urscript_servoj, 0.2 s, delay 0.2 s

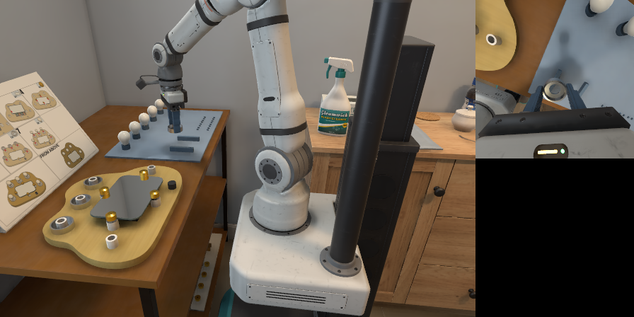R joints 33 7 118 0 55 -65, 408 -223 881, 0 0 -100, 53 -85 0, 46. Torso joints 320. Base. Camera 81 702 1261, 12 -88 -46, -99 -13 0
servoj([0.5699, 0.1209, 2.0532, 0.0005, 0.9630, -1.1309])
rq_move(148)
set_torso([0.320])
set_base([0.000, 0.000, 0.0000])

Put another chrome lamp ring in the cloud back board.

servoj([0.2723, -0.0025, 2.1985, 0.0098, 0.9499, -0.8510])
rq_move(171)
set_base([0.000, 0.000, -0.0001])
